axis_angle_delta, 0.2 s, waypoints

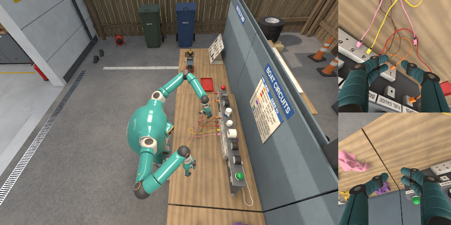R 340 -369 1153, 21 -9 -97, 33 94 -1, 27, tips 0 -22 145, 12 21 146, -12 21 146. L 488 209 995, 20 7 -98, -62 78 -7, 27, tips 0 23 145, 12 -22 146, -12 -22 146. Base. Camera 302 -713 2197, -11 61 -78, 99 10 -7

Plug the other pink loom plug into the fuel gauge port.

right position: 0.0 0.0 0.0; rotation: -0.87 -0.38 -0.32 0.1; gripper: 2.7; thumb: 0.0 -0.1 -0.1; index: 0.0 0.1 -0.1; middle: 0.0 0.1 -0.1
left position: -2.8 3.1 -4.6; rotation: 0.07 0.06 1.00 11.8; gripper: 2.8; index: 0.0 0.0 0.0; middle: 0.0 0.0 0.0
base: 0.0 0.0 0.0
